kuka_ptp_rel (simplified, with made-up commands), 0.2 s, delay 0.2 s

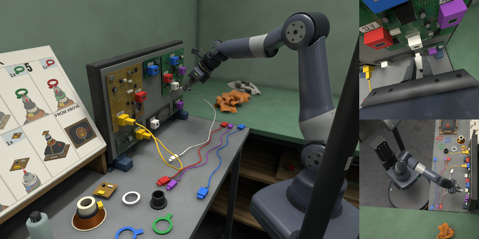R joints -14 28 75 25 43 -40, 621 210 205, 49 42 -76, 65 -76 1, 17. Torso joints 441. Camera -342 629 552, 84 -34 -44, -37 -93 0

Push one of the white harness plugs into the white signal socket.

PTP_REL {A1 -0.36, A2 1.03, A3 -2.04, A4 -0.69, A5 0.77, A6 1.05}
GRIP(0.0)
